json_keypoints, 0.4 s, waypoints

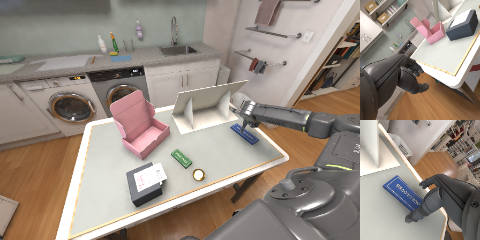R 403 -608 880, 0 0 -100, 15 -99 0, 81, tips 13 -8 104, 20 86 105, 6 86 105, -8 34 56, -18 32 50. L 347 351 951, 21 -15 -97, -79 55 -26, 28, tips 12 -19 105, 18 -60 105, 3 -60 105, -10 -60 103, -23 -62 91. Base. Head -28 42. Camera 125 -40 1403, 66 -35 -67, -47 -88 0
{"right": {"points": [403.0, -607.6, 1000.5, 395.5, -558.1, 880.4, 411.1, -657.5, 880.5], "thumb": [13.1, -7.6, 103.9], "index": [19.9, 86.4, 105.2], "middle": [5.7, 86.0, 105.3], "ring": [-8.0, 33.8, 56.0], "little": [-17.8, 32.4, 50.2]}, "left": {"points": [321.4, 368.7, 1067.0, 328.0, 364.2, 944.9, 366.2, 337.8, 957.4], "thumb": [12.4, -18.9, 104.5], "index": [18.2, -59.5, 105.1], "middle": [3.0, -59.6, 105.2], "ring": [-10.5, -59.6, 102.6], "little": [-22.8, -61.8, 91.4]}, "base": [0.0, 0.0, 0.000], "head": [-0.489, 0.733]}

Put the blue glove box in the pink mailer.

{"right": {"points": [404.0, -628.3, 996.5, 400.4, -578.2, 876.5, 406.8, -678.6, 876.6], "thumb": [13.0, -8.4, 103.6], "index": [19.9, 86.5, 105.5], "middle": [5.7, 85.8, 105.3], "ring": [-8.1, 34.4, 55.8], "little": [-17.7, 32.4, 50.1]}, "left": {"points": [321.8, 368.5, 1066.9, 328.5, 363.8, 944.9, 366.3, 337.7, 957.2], "thumb": [12.5, -18.5, 104.4], "index": [18.2, -59.8, 105.0], "middle": [3.0, -59.7, 105.1]}, "base": [0.0, 0.1, 0.000], "head": [-0.487, 0.733]}
